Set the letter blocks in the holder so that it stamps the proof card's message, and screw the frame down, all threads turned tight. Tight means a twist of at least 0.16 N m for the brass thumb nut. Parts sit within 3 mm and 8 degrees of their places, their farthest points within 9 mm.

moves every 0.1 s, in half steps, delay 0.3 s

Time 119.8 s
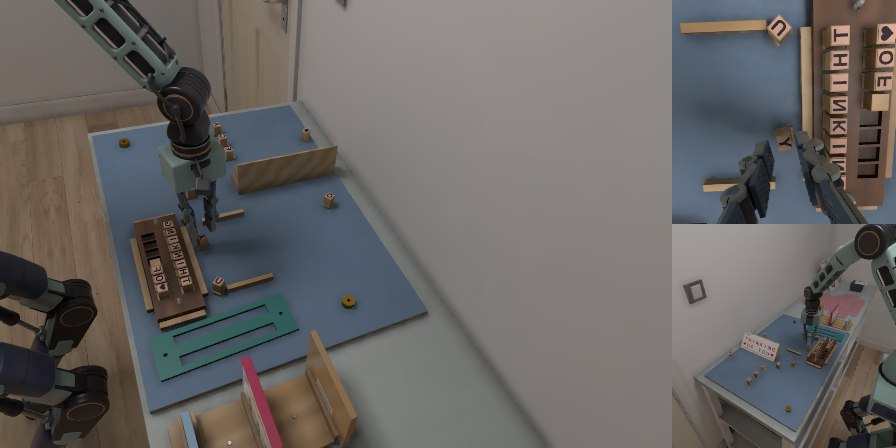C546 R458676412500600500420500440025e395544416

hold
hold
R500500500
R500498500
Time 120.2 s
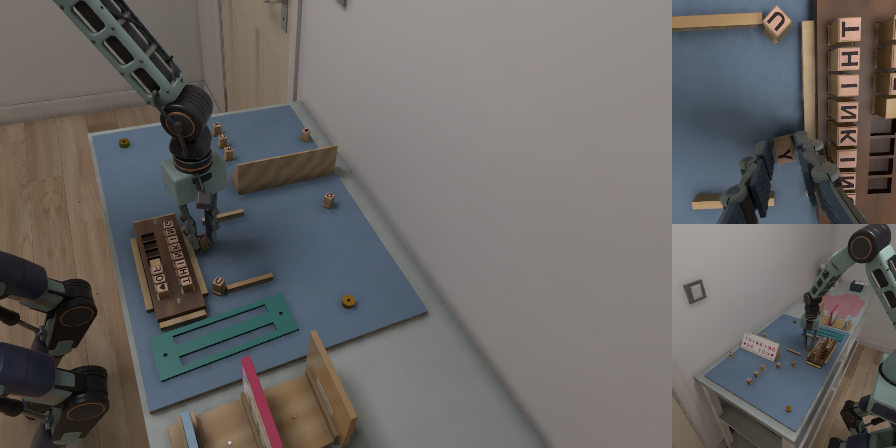C546 R458683412500600500420500440021e399547417

R500488500500500500493
R497476501500496500504
R494466498500480500500
R490462493500460500500
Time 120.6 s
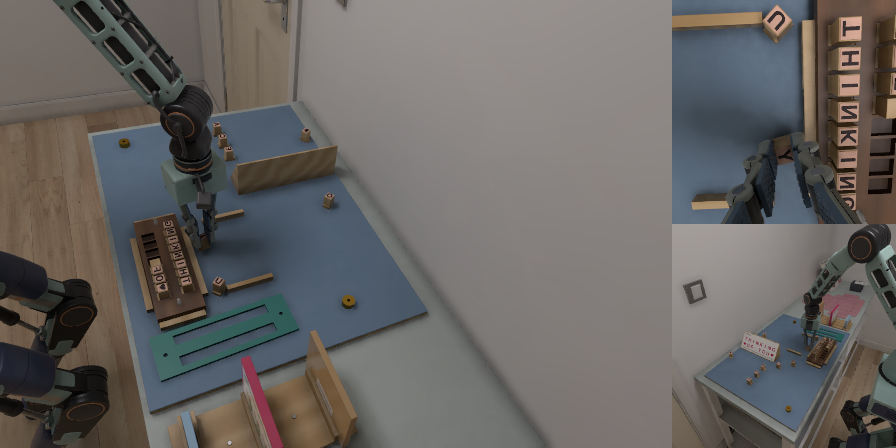C546 R458682412500600500420500440017e399548417

R485466490502442501500
R482474488501430503500
R480482487499422502500
R482484488500418500500
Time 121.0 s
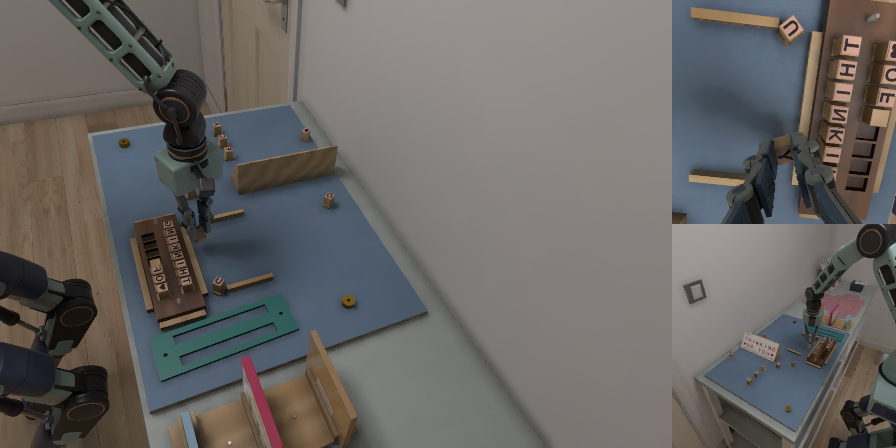C546 R456675411501600500434500425017e395544414

R482486488502416501500
R480488487501418503500
R480490487500418500500
R479490488500416500500
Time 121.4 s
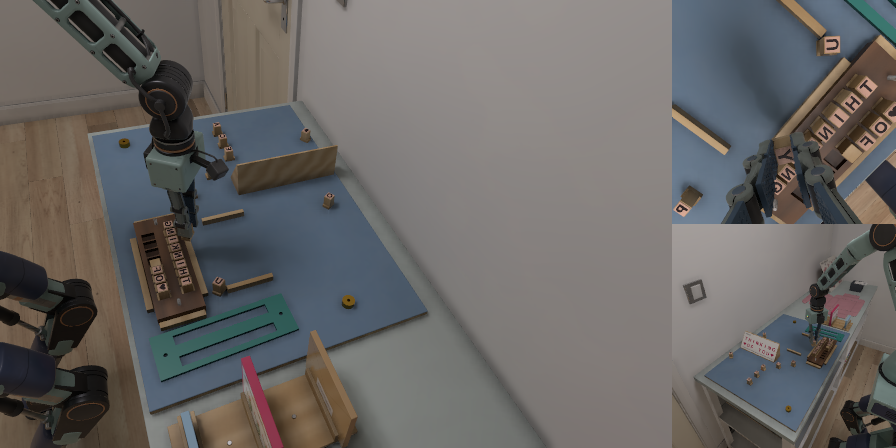C546 R452671408500600500489500401017e390539407

R482490488500416500500
R482490488501416503500
R480492487501416503500
R480492487500418500500
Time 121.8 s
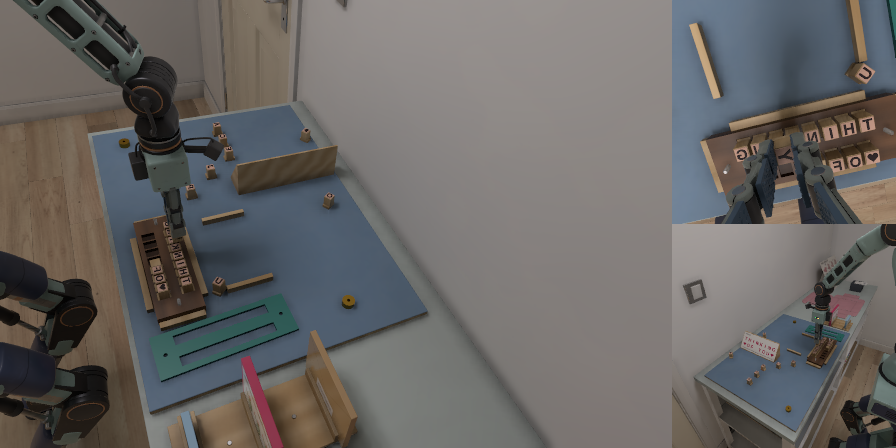C546 R448668406500600500549500413017e386537401

R480494487500416500500
R480496487502416501500
R482498488502418501500
R481500489500420500500
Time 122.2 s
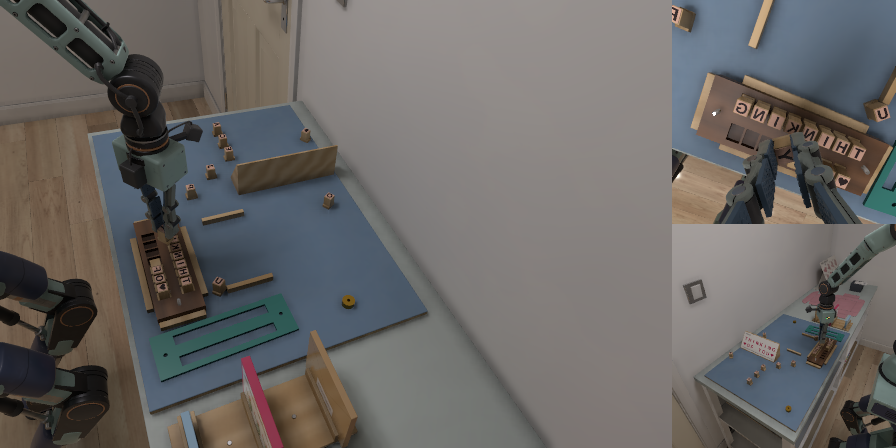C546 R444666403500600500592500460017e382535397

R482506490500432500500
R487512491500446500500
R492518494500466500500
R495522497500484500500
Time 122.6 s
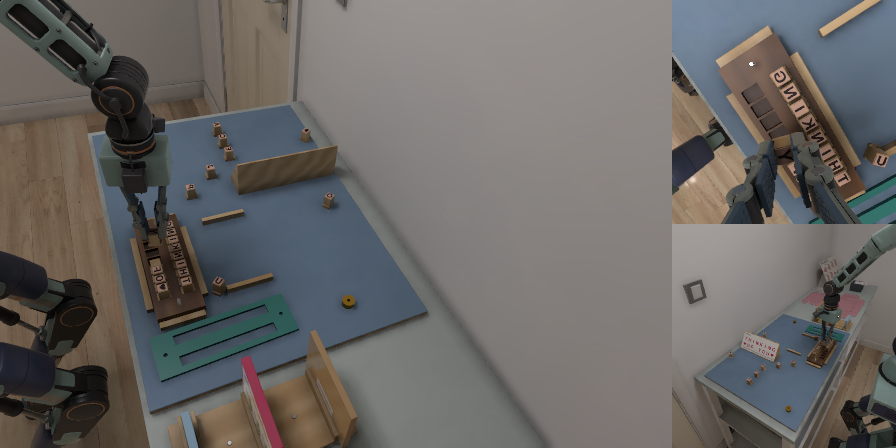C546 R439666400500600500598500520017e379533394

R498516499500494500500
hold
R500502500
hold
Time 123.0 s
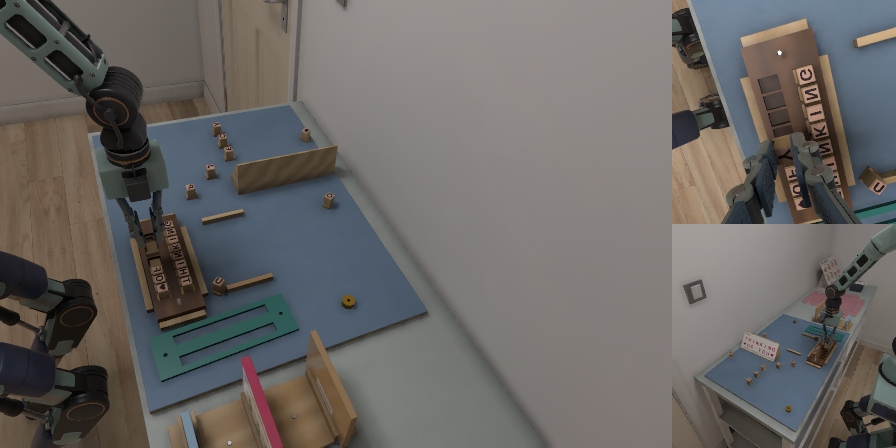C546 R438670399500600500591500541017e380534392

hold
hold
R500510500
R500522500499502502500
R500528500
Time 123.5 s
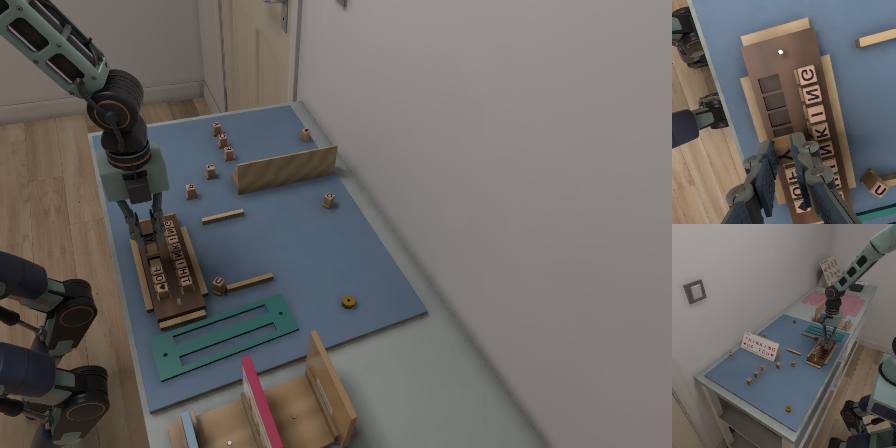C546 R438671399500600500591500541017e381534392

R500526500
R499520502
R499516502
R500514500
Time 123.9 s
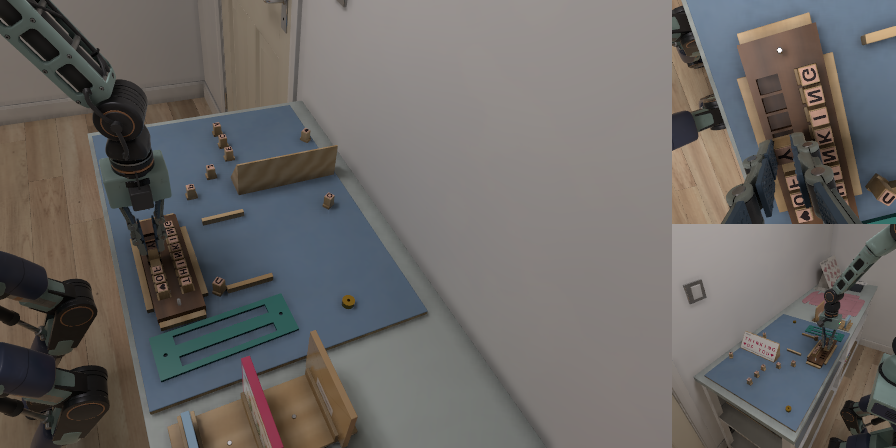C546 R438676399499600499591501540017e384536392

R501512498
R500508500
hold
hold
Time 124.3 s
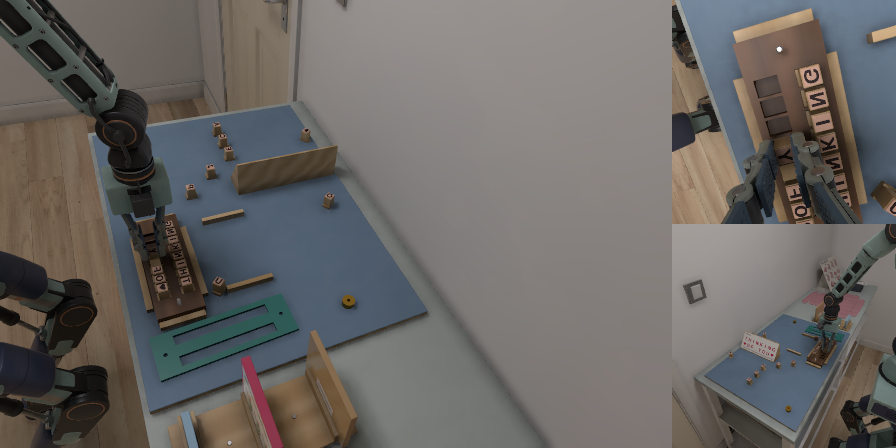C546 R438679399499600500591501540017e388537392

R500500500500500500510
R500500500500500500508
hold
hold
R500494500
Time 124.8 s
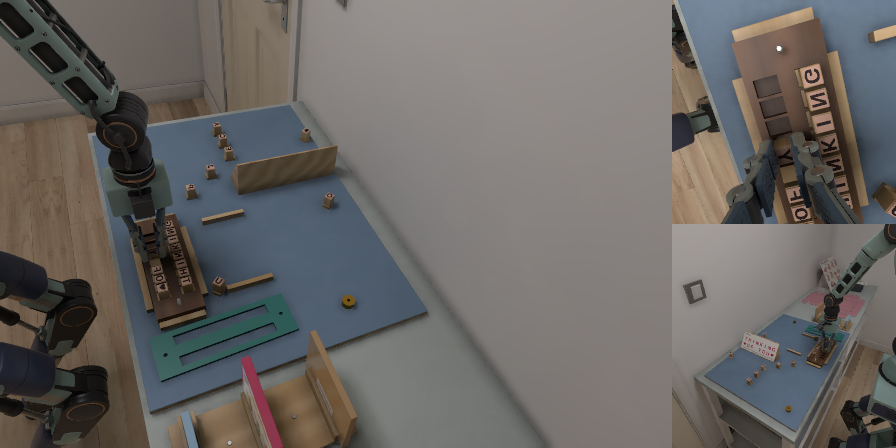C546 R438680399499600499591501540017e388538392

R500482500
R503464502500502500500
R512448508500508500500
R534448521502528501506
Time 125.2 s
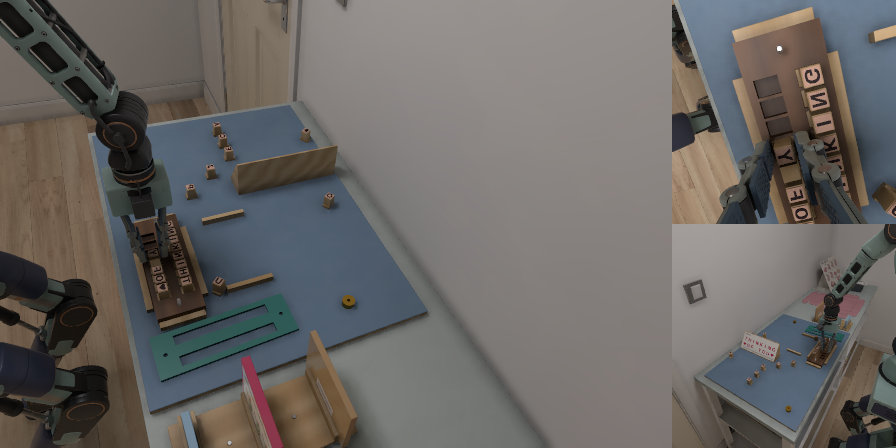C546 R438679399499600499591501540025e388537392

R564464541506554502500
R584484554509572501500
R592496560507582500500
R592502560508584498500
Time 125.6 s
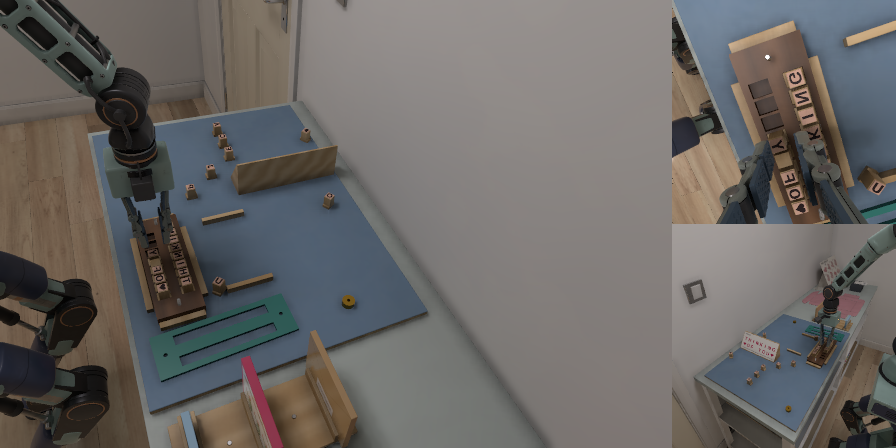C546 R441669401500600500595500531027e382535393

R595506559508584496500
R593508558507586493500
R592508560507586493500e538534555
R593508558507586490500
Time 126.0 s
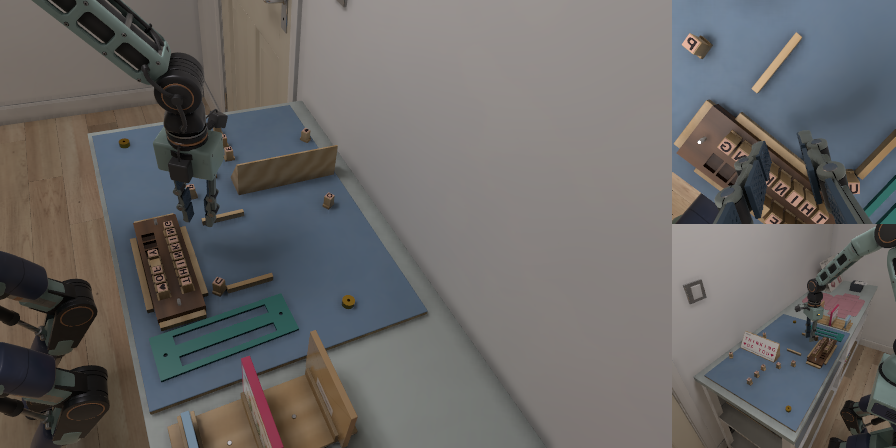C546 R460667414501600506596501473031e394541398

R595510556505586489500
R595512556502586489500
R593512558501586488500
R593514558501584488500
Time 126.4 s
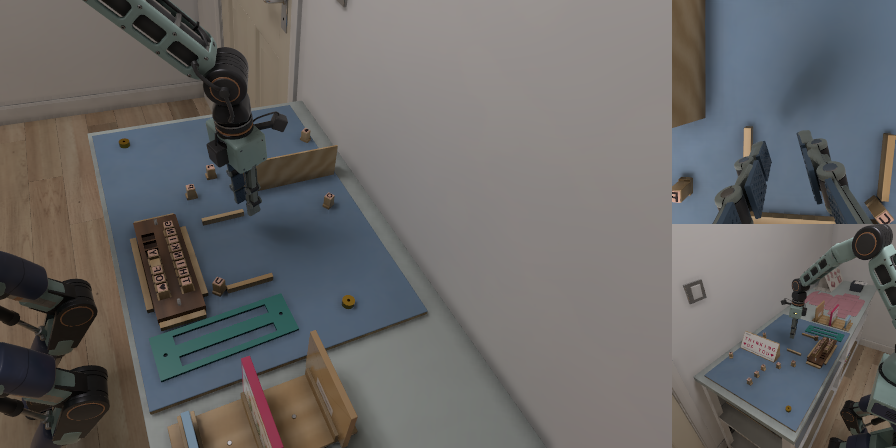C546 R481669427510599508560501420031e403549410

R595512556499584487500
R586514551498576489500
R574514545498564489500
R555514532498546492500
